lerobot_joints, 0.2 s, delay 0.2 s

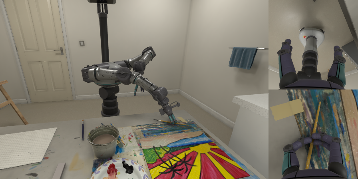R joints 97 -19 -32 36 47 -39 47, 548 -94 3, 49 9 -87, 53 -82 22, 0, tips 0 -8 85, 8 3 85, -8 5 85. L joints 121 10 69 105 118 70 -6, 275 -4 89, 0 0 -100, 0 -100 0, 83, tips 0 50 96, 8 -49 97, -8 -49 97. Torso joints 169. Camera 693 -696 388, -52 79 -33, 83 55 1
{"right_j1.pos": 97.4, "right_j2.pos": -19.2, "right_j3.pos": -32.1, "right_j4.pos": 35.9, "right_j5.pos": 46.9, "right_j6.pos": -38.7, "right_j7.pos": 46.5, "right_grip.pos": 0, "right_thumb_x.pos": 0.0, "right_thumb_y.pos": -7.8, "right_thumb_z.pos": 84.8, "right_index_x.pos": 7.6, "right_index_y.pos": 2.7, "right_index_z.pos": 84.7, "right_middle_x.pos": -7.6, "right_middle_y.pos": 4.7, "right_middle_z.pos": 85.3, "left_j1.pos": 121.4, "left_j2.pos": 10.3, "left_j3.pos": 68.7, "left_j4.pos": 105.1, "left_j5.pos": 117.8, "left_j6.pos": 69.6, "left_j7.pos": -6.2, "left_grip.pos": 100, "left_thumb_x.pos": 0.0, "left_thumb_y.pos": 50.0, "left_thumb_z.pos": 96.0, "left_index_x.pos": 7.6, "left_index_y.pos": -49.3, "left_index_z.pos": 96.7, "left_middle_x.pos": -7.6, "left_middle_y.pos": -49.3, "left_middle_z.pos": 96.7, "t1.pos": 169.1}

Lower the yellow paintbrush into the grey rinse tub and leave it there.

{"right_j1.pos": 97.2, "right_j2.pos": -19.2, "right_j3.pos": -32.0, "right_j4.pos": 36.0, "right_j5.pos": 47.0, "right_j6.pos": -38.5, "right_j7.pos": 46.4, "right_grip.pos": 0, "right_thumb_x.pos": 0.0, "right_thumb_y.pos": -4.5, "right_thumb_z.pos": 81.4, "right_index_x.pos": 7.6, "right_index_y.pos": 0.8, "right_index_z.pos": 82.9, "right_middle_x.pos": -7.6, "right_middle_y.pos": 1.2, "right_middle_z.pos": 83.1, "left_j1.pos": 121.4, "left_j2.pos": 10.3, "left_j3.pos": 68.7, "left_j4.pos": 105.1, "left_j5.pos": 117.8, "left_j6.pos": 69.6, "left_j7.pos": -6.2, "left_grip.pos": 100, "left_thumb_x.pos": 0.0, "left_thumb_y.pos": 50.0, "left_thumb_z.pos": 96.0, "left_index_x.pos": 7.6, "left_index_y.pos": -49.3, "left_index_z.pos": 96.7, "left_middle_x.pos": -7.6, "left_middle_y.pos": -49.3, "left_middle_z.pos": 96.7, "t1.pos": 169.0}
